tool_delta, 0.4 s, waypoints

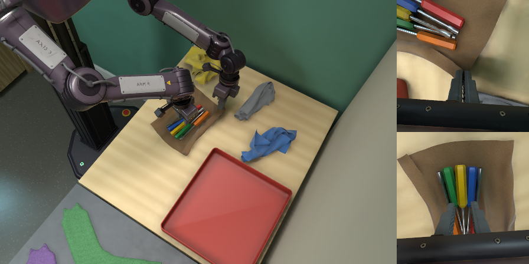R -30 1098 663, 5 100 7, -69 -2 73, 25. L 109 1100 722, -11 98 -18, 52 21 83, 2. Base. Camera 1957, 2 88 48, 100 -2 0

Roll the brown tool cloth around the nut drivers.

R514492487500499521504 L500500500500500500498 B500500500
